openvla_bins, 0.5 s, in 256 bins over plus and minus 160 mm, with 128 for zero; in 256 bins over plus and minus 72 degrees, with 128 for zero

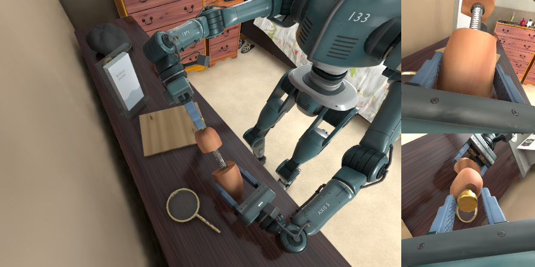R -4 -30 527, 47 86 22, 2 23 -97, 41. L 82 130 572, -66 -62 42, 75 -51 42, 75. Camera 1520, -5 -59 -81

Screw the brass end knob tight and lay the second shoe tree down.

128 128 128 92 63 112 45 128 128 128 128 128 128 146
